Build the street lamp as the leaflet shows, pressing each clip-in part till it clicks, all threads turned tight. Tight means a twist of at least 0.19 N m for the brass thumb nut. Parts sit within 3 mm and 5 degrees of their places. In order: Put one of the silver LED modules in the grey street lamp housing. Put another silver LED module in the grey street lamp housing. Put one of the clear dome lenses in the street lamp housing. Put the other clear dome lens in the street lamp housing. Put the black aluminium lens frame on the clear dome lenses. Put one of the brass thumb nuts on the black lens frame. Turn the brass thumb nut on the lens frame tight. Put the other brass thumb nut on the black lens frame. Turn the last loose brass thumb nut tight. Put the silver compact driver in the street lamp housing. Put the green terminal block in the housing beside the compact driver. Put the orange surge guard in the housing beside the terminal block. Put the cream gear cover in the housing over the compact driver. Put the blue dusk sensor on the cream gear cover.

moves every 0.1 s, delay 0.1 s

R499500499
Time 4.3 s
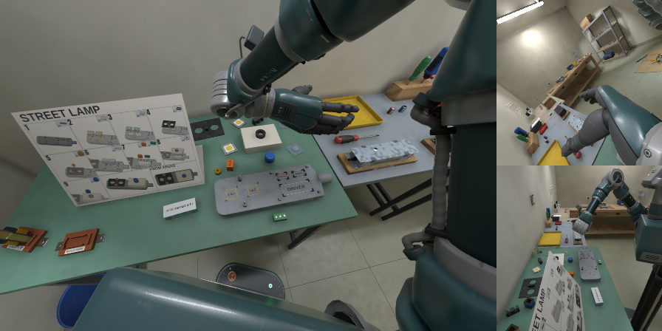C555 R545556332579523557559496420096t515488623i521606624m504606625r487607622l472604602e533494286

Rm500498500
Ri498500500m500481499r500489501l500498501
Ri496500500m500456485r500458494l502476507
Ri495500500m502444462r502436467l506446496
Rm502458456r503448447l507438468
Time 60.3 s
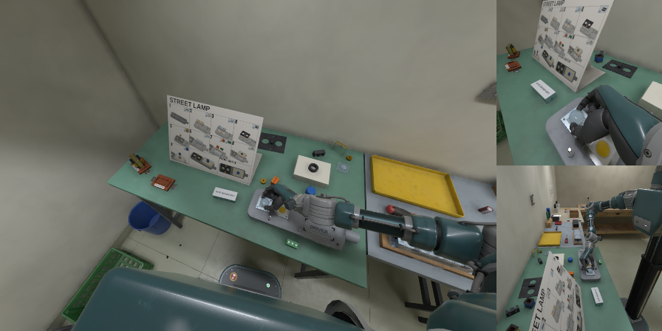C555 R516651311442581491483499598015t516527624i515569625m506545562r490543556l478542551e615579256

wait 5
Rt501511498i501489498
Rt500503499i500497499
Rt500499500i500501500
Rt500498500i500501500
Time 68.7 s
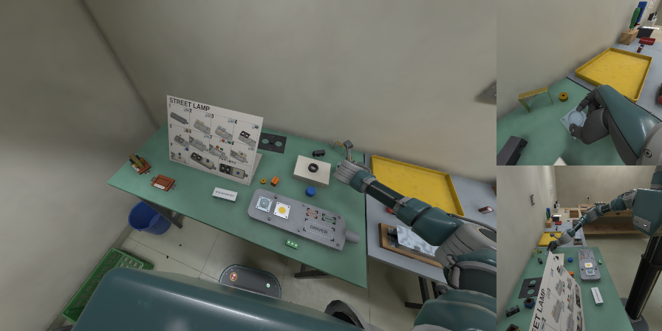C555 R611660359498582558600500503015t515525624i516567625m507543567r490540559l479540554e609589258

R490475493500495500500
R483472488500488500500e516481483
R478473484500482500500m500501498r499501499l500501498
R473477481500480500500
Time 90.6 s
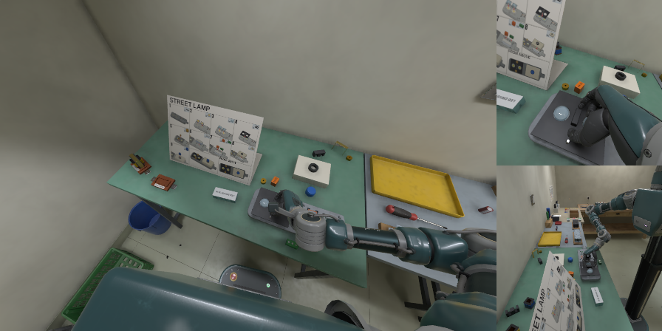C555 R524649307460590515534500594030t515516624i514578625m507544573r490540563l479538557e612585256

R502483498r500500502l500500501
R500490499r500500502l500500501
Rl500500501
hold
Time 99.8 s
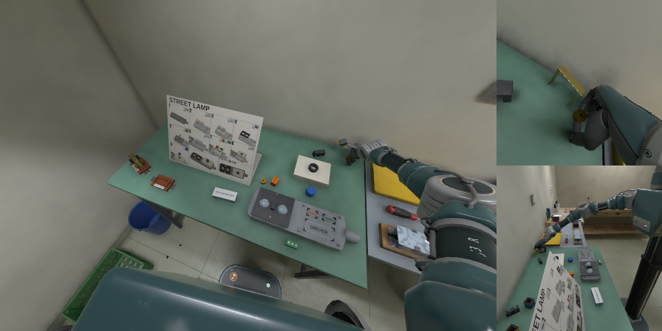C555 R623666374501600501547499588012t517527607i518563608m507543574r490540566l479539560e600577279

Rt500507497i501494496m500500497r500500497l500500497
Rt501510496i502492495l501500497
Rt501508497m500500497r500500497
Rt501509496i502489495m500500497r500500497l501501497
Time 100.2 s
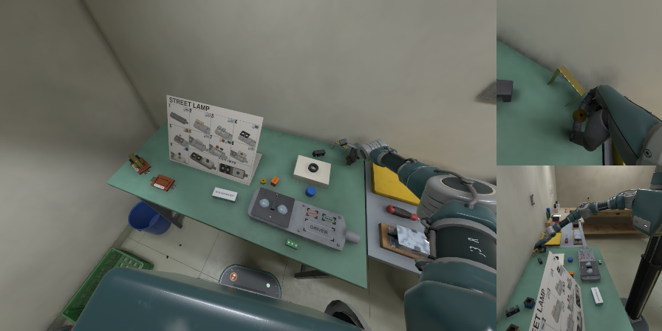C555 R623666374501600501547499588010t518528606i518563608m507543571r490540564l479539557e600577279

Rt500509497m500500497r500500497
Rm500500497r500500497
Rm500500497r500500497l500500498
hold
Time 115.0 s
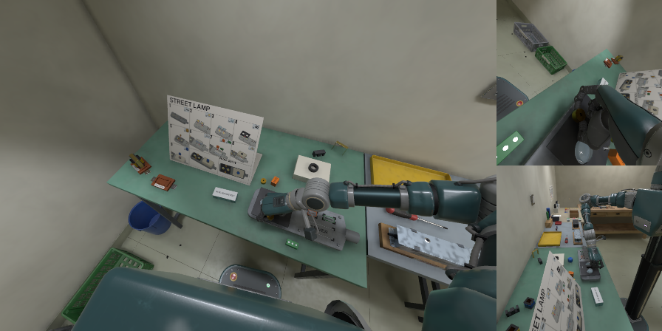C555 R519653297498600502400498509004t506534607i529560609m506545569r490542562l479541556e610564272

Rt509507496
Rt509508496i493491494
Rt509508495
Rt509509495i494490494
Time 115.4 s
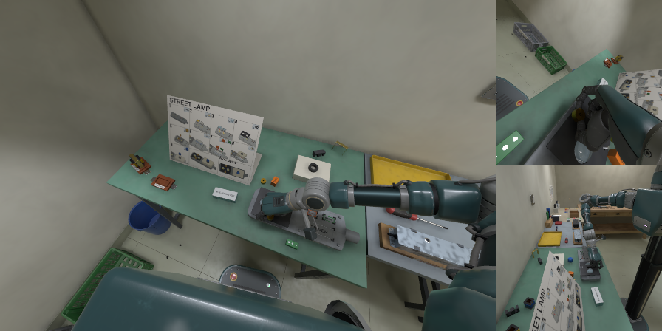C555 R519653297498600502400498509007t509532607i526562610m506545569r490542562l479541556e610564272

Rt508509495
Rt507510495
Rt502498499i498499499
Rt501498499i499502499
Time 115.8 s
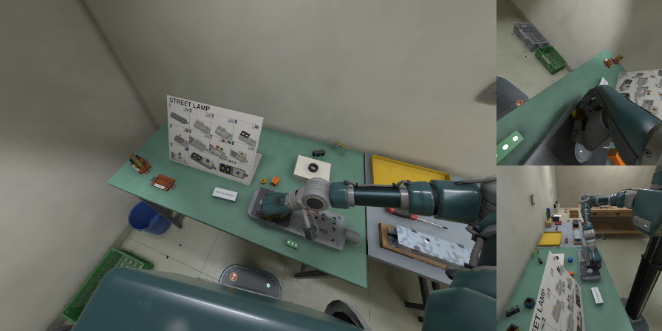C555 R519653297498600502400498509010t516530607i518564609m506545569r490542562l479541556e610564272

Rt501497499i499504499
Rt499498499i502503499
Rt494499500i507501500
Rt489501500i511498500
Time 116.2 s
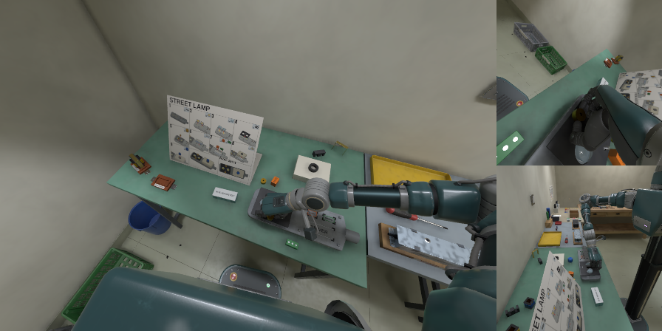C555 R519653297498600502400498509015t516527606i519568608m506545569r490542562l479541556e610564272

Rt487503500i511496500
Rt492504500i506495500
Rt500508499i500492498
Rt507511498i495489497
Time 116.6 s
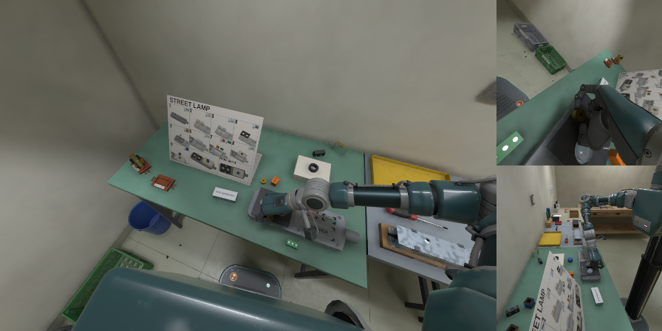C555 R519653297498600502400498509009t503530606i530563608m506545569r490542562l479541556e610564272

Rt508512497i493488496
Rt508508498i494491496
Rt509508497
Rt510508496i495491494
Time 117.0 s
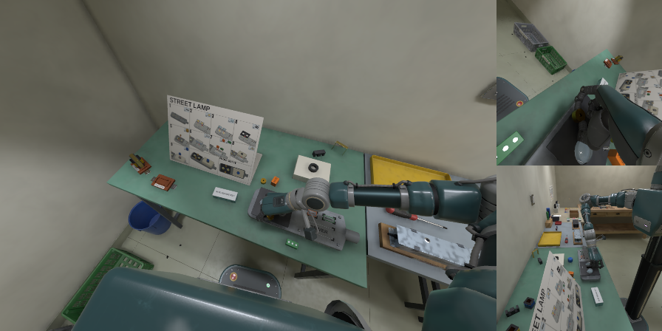C555 R519653297498600502400498509004t506534607i528561609m506545569r490542562l479541556e610564273

Ri494491494
Rt510508495
Ri494490494
Rt509509495
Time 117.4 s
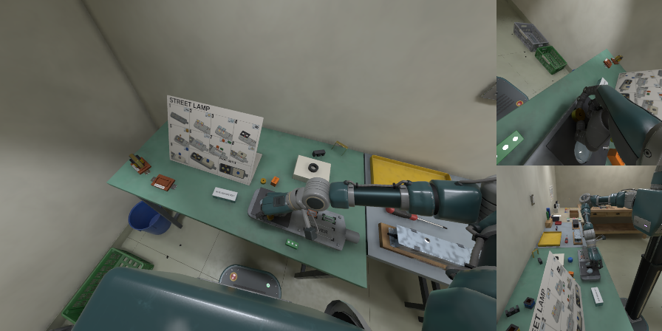C555 R519653298498600502400498509008t511532607i524564610m506545569r490542562l479541556e610563272

Rt508509495i497488494
Ri498488494
Rt502498499i498501499
Rt501497499i499504499
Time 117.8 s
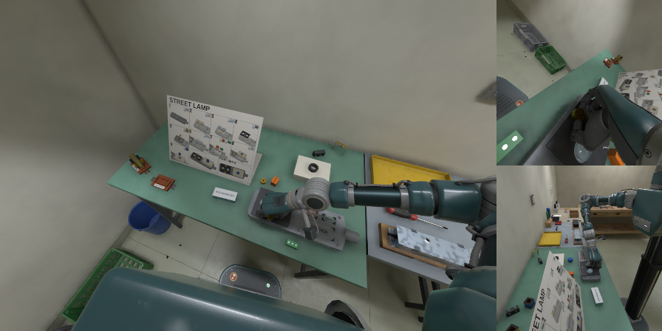C555 R519653297498600502400498509010t517530607i518564609m506545569r490542562l479541556e610563272

Rt499497499i501504499
Rt495498500i504502500
Rt490500500i509499500
Rt488502500i512496500
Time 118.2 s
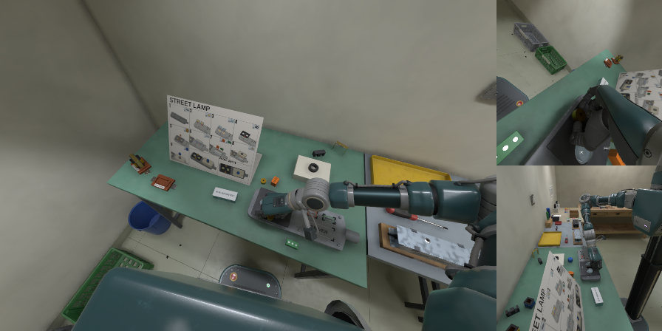C555 R519653297498600502400498509015t514527606i520568608m506545569r490542562l479541556e610564272

Rt490504500i509495500
Rt497506500i503493499
Rt504510498i496490497
Rt508513497i493488495
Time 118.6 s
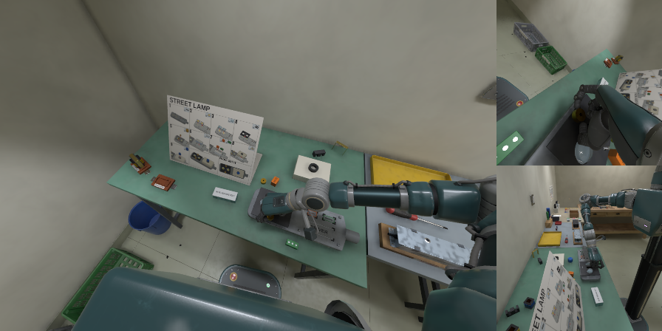C555 R519653297498600502400498509007t504531607i530561608m506545569r490542562l479541556e610564272

Rt509509498
hold
Rt509507497i494491495
Rt509507496i493491494
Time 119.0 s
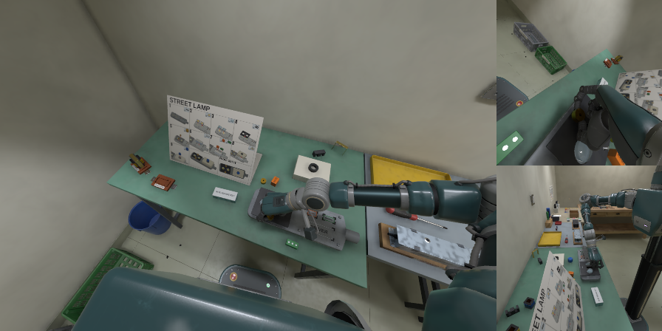C555 R519653297498600502400498509004t507534607i529560609m506545569r490542562l479541556e610564272

Rt510508495i493491494
Ri493491494
Rt509509495
Rt508509495i496489494
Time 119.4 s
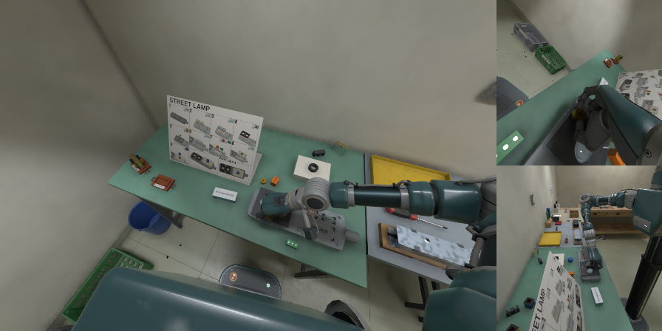C555 R519653297498600502400498509008t513532608i522564610m506545569r490542562l479541556e610564272

hold
Rt502498499i498500499
Rt501497499i499503499
Rt501497499i500504499
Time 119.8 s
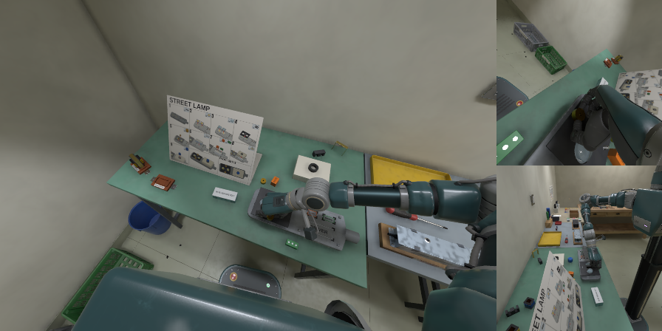C555 R519653297498600502400498509011t516529607i518564609m506545569r490542562l479541556e610564272

Rt498498500i503503500
Rt493500500i507500500
Rt488502500i511497500
Rt488503500i510495500
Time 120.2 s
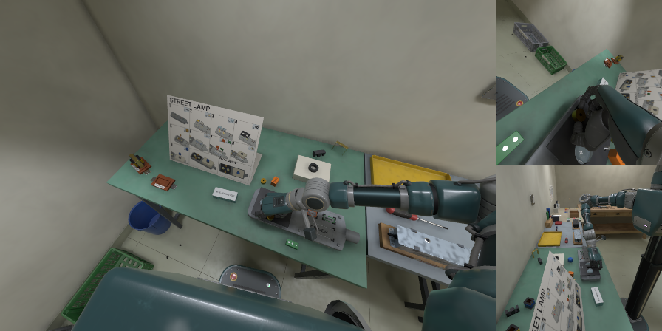C555 R519653297498600502400498509015t512527607i523567608m506545569r490542562l479541556e610564272

Rt493505500i505494500
Rt501508499i499492498
Rt507512497i494489496
Rt508512496i493489495
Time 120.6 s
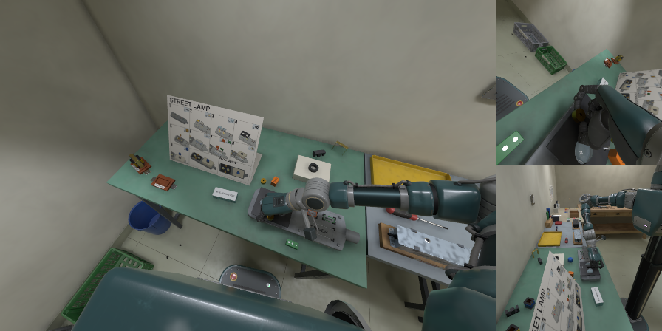C555 R519653297498600502400498509004t505533606i529560608m506545569r490542562l479541556e610564272

Rt509507498i494491496
Rt509507497
Rt510507496i495491494
Rt509508496i494491494
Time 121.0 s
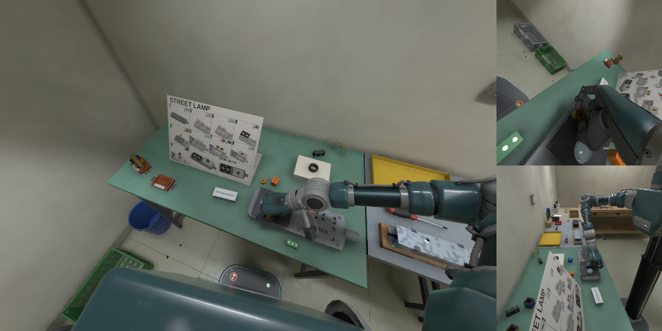C555 R519653297498600502400498509005t508533607i528561609m506545569r490542562l479541556e610564272

Rt509508495
Rt509509495i494490494
R498501499t508509495i495489494
Rt508509495
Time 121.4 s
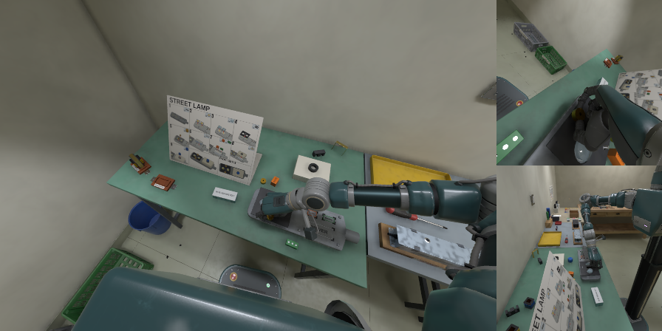C555 R519653297498600502400498509008t513532607i522564610m506545569r490542562l479541556e610564272

hold
Rt501498499i499501499
Rt500496499i500504499
Rt499497499i502504499
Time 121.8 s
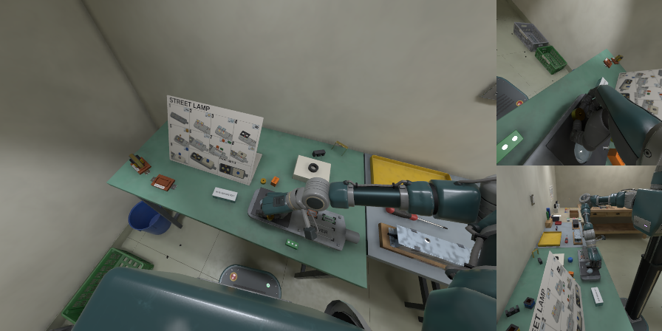C555 R519653297498600502400498509011t517529607i517565609m506545569r490542562l479541556e610564272

Rt495499500i506502500
Rt490501500i510499500
Rt487503500i511496500
Rt490504500i507495500
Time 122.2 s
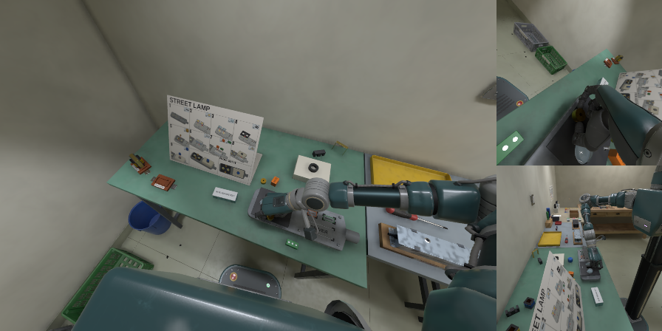C555 R519653297498600502400498509014t510527606i526567608m506545569r490542562l479541556e610564272

Rt498507500i501492499
Rt505511498i495489497
Rt508512497i493488496
Rt509508498i494491496
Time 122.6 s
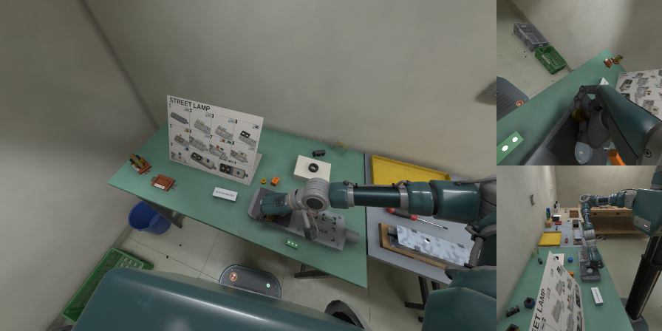C555 R519653297498600502400498509004t505534607i529560608m506545569r490542562l479541556e610564273

hold
Rt510507496
Rt509508495i494491494
Rt509508495
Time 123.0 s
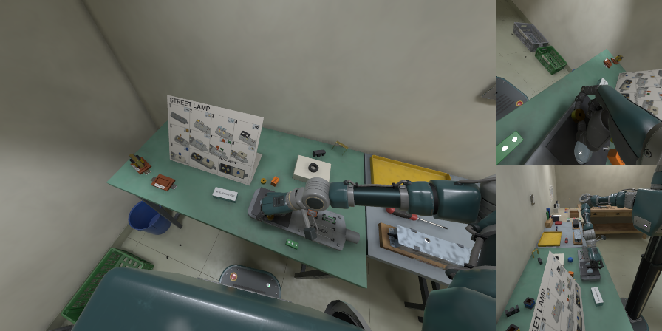C555 R519653298498600502400498509006t508532608i527561609m506545569r490542562l479541556e610564273

Rt509509495i494490494
Rt509509495i496489494
Ri497489494
Rt507510495
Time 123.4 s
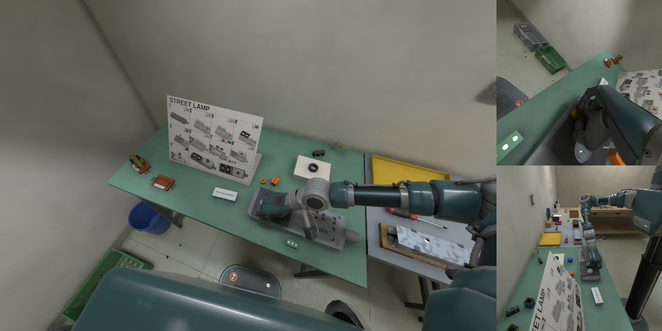C555 R519653298498600502400498509009t514531607i520564610m506545569r490542562l479541556e610564272

Rt502498499i498500499
Rt502497499i499503499
Rt500497499i499504499
Rt497498500i503503500
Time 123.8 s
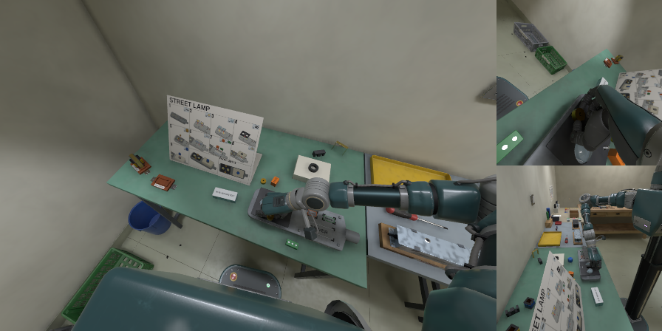C555 R519653297498600502400498509013t517528607i518566609m506545569r490542562l479541556e610564272

Rt491500500i508500500
Rt488502500i512497500
Rt489504500i510495500
Rt495506500i504494499
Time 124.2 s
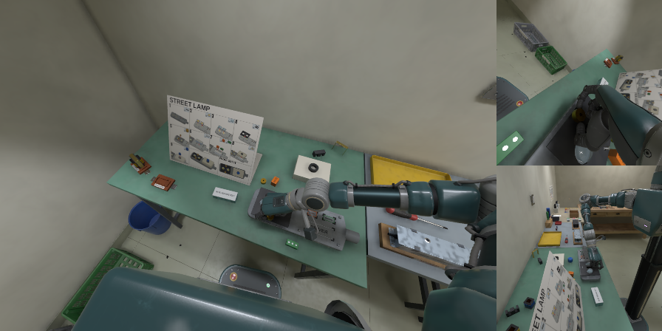C555 R519653297498600502400498509013t507528607i528566609m506545569r490542562l479541556e610564272

Rt502509499i497491498
Rt508512497i494488496
Rt510509498i494490496
Rt509507497
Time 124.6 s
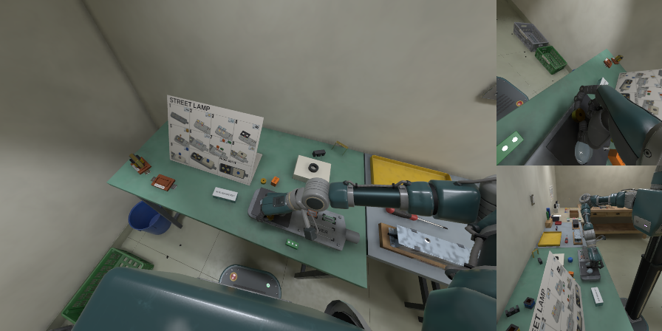C555 R519653297498600502400498509004t506534607i529560608m506545569r490542562l479541556e610564273

Ri494491495
Rt509508496i494491494
Ri493491494
Rt509508495
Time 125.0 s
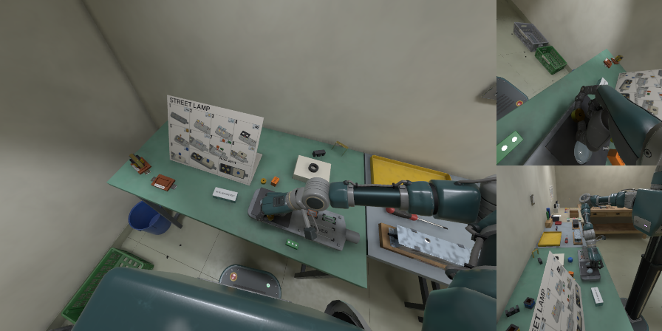C555 R519653298498600502400498509006t509533607i527561609m506545569r490542562l479541556e610564272

Rt510509495i494490494
Ri496489494
Rt508509495
Rt502498499i497499499
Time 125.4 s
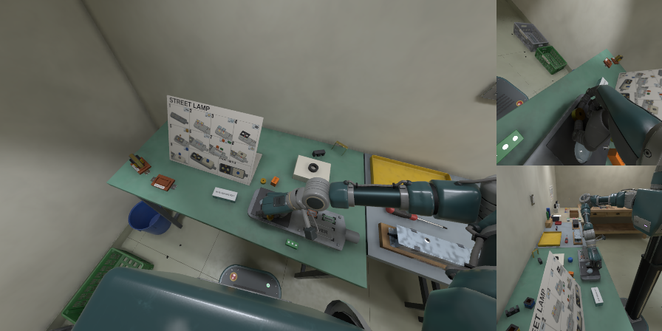C555 R519653298498600502400498509009t515531608i519564609m506545569r490542562l479541556e610564272

Rt502498499i499502499
Rt501497499i500504499
Rt499498499i502503499
Rt494499500i507501500
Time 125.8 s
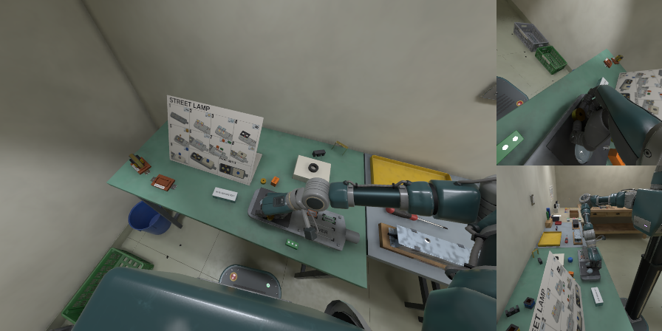C555 R519653297498600502400498509014t517527607i518567608m506545569r490542562l479541556e610564272

Rt489501500i510498500
Rt487503500i511495500
Rt492504500i506495500
Rt499508499i500492498
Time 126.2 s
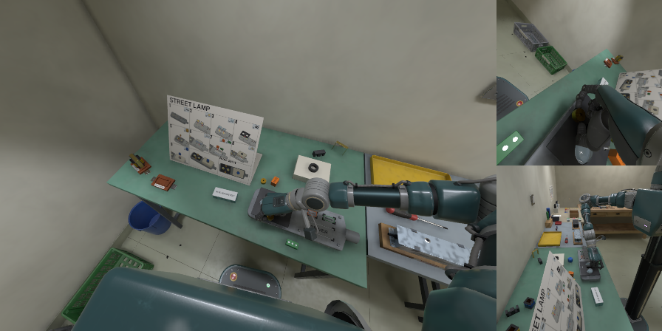C555 R519653297498600502400498509011t505529606i529564608m506545569r490542562l479541556e610564272

Rt506511498i494489497
Rt508512497i493488495
Rt508508498i494491496
Rt510507497
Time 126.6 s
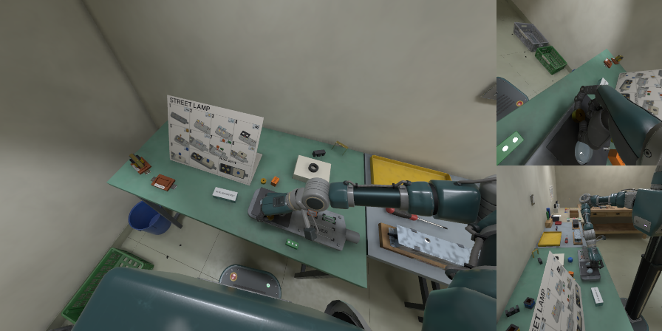C555 R519653297498600502400498509004t505534607i528560609m506545569r490542562l479541556e610564273

hold
Rt509508496i494491494
Rt509508495
Rt509509495i494490494
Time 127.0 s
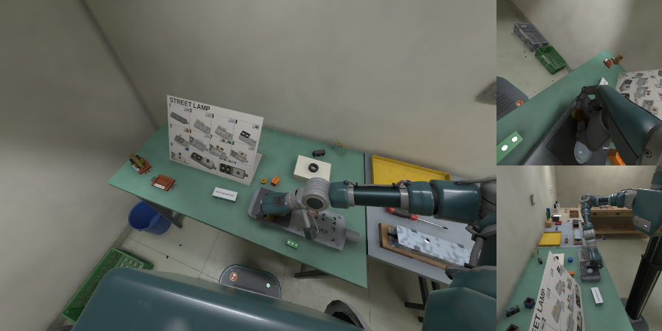C555 R519653298498600502400498509007t509532608i525563610m506545569r490542562l479541556e610564273

Rt509509495i496489494
Rt508509495i497488494
Ri499488494
Rt502498499i498501499
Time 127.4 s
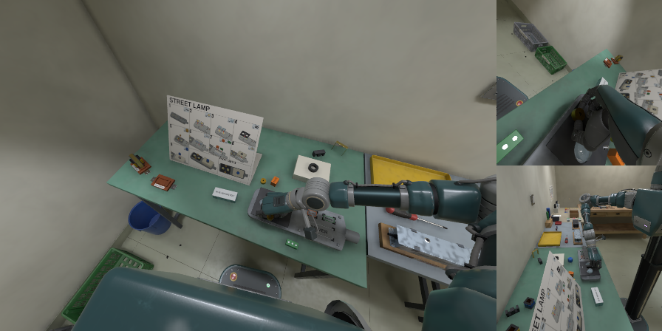C555 R519653298498600502400498509010t516530607i519564609m506545569r490542562l479541556e610564272

Rt501497499i499504499
Rt500497499i501504499
Rt496498500i505502500
Rt490500500i509499500
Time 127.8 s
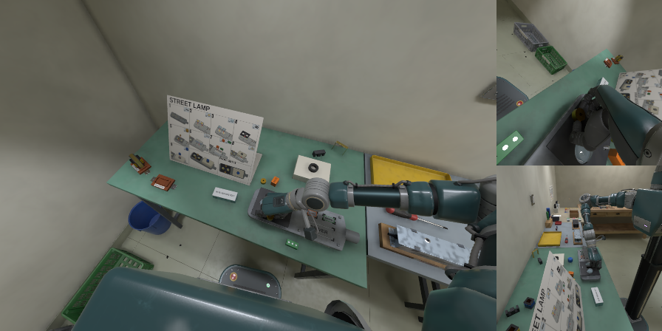C555 R519653297498600502400498509015t517527606i518567608m506545569r490542562l479541556e610564272

Rt487502500i511496500
Rt490504500i509495500
Rt497506500i503493499
Rt504510498i496490497
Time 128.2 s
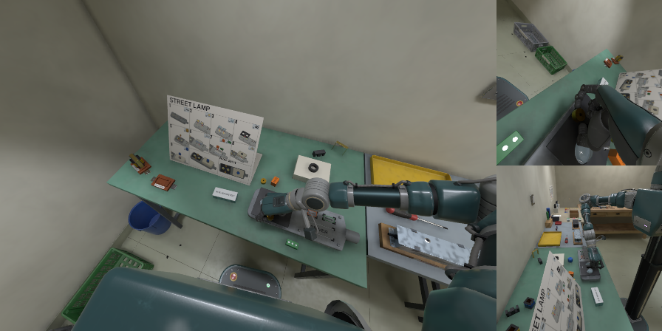C555 R519653297498600502400498509010t504529606i531563609m506545569r490542562l479541556e610564272

Rt508513497i493488495
Rt509509498
Ri494491495
Rt509507497
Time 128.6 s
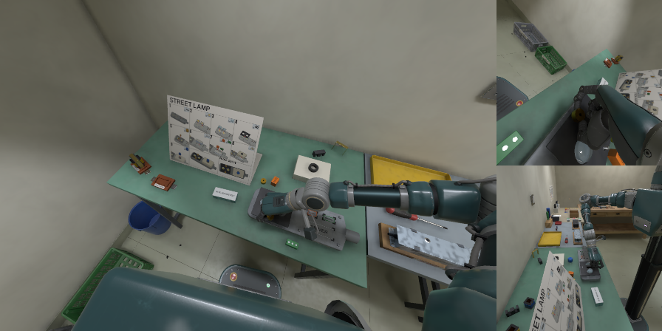C555 R519653298498600502400498509004t506534607i529560609m506545569r490542562l479541556e610564273

Rt509507496i493491494
Rt509508495i493491494
Rt509508495
R498501499t509509495i495489494
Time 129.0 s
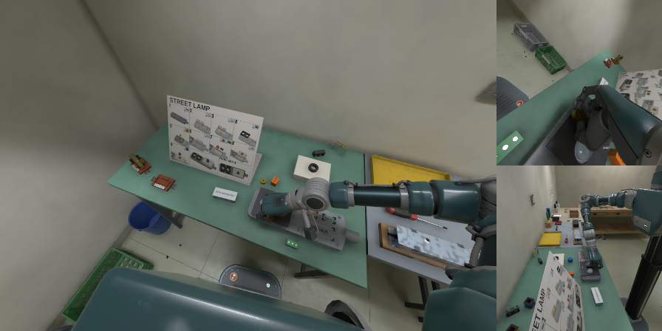C555 R519653297498600502400498509007t511532608i524563610m506545569r490542562l479541556e610564273

Rt508509495i496489494
Rt507510495
Rt503498499i498500499
Rt501497499i500503499
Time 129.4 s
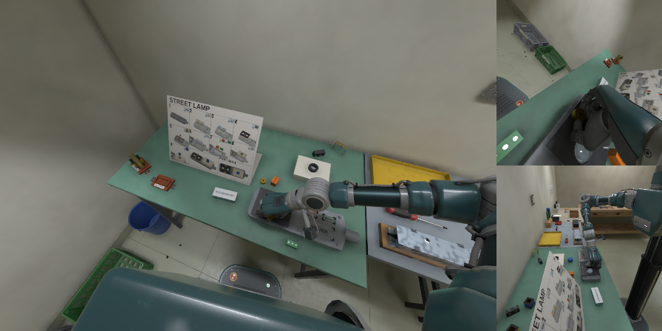C555 R519653298498600502400498509010t517530607i517564609m506545569r490542562l479541556e610564273

Rt500497499i500504499
Rt498498500i503503500
Rt492500500i507500500
Rt488502500i511497500
